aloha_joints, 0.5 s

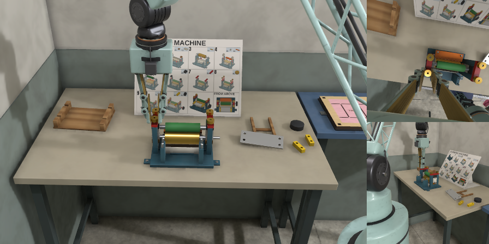R joints 44 34 103 0 42 45, 576 -520 980, 0 0 -100, -100 -2 0, 22. Torso joints 98. Base. Camera 468 509 1627, 1 -84 -55, -100 -2 1
[0.760, 0.601, 1.803, 0.000, 0.738, 0.791, 0.13, 0.098, 0.000, 0.000, 0.000]

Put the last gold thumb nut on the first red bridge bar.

[0.761, 0.601, 1.803, 0.001, 0.738, 1.594, 0.07, 0.098, 0.000, 0.000, 0.000]
